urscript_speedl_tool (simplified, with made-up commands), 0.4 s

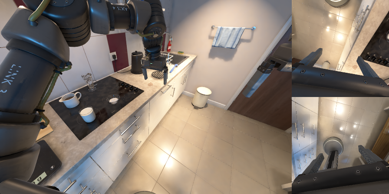R 350 163 212, 0 100 0, 98 0 -19, 110. L 50 262 476, 14 99 10, -83 6 55, 110. Base. Head 11 39. Camera 514, 0 63 78, 100 0 0

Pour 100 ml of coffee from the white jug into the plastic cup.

right: speedl(in_tool([0.000, 0.000, 0.000, 0.00, 0.00, 0.00]), a=5)
right: rq_move(0)
left: speedl(in_tool([0.000, 0.000, 0.000, 0.00, 0.00, 0.00]), a=5)
left: rq_move(0)
set_base([0.278, 0.001, 0.014])
set_head([0.00, 0.00])
